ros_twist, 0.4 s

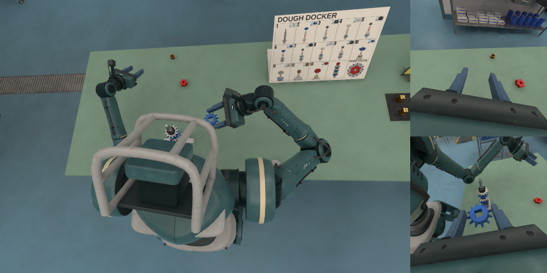R 307 -61 255, -11 84 -53, 99 14 0, 56. L 608 317 128, 79 -28 -55, -35 -94 -2, 48. Base. Camera -20 -158 1074, 30 14 -94, 4 -99 -13

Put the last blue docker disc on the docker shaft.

right_twist: {linear: {x: 0.000, y: 0.000, z: 0.000}, angular: {x: 0.00, y: 0.00, z: 0.00}}
right_gripper: {position: 0.046}
left_twist: {linear: {x: 0.000, y: 0.000, z: 0.000}, angular: {x: 0.00, y: 0.00, z: 0.00}}
left_gripper: {position: 0.048}
cmd_vel: {linear: {x: -0.029, y: 0.093}, angular: {z: -0.139}}
